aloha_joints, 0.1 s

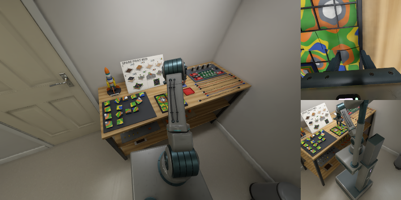R joints 7 54 -20 80 21 50 49, 635 -199 31, 0 0 -100, 99 14 0, 51. Torso joints 566. Base. Camera 0 135 715, 64 -13 -75, -19 -98 0
[0.118, 0.938, -0.350, 1.398, 0.366, 0.868, 0.857, 0.47, 0.566, 0.000, 0.000, 0.000]

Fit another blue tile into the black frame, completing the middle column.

[0.116, 0.922, -0.354, 1.399, 0.361, 0.883, 0.859, 0.47, 0.566, 0.000, 0.000, 0.000]
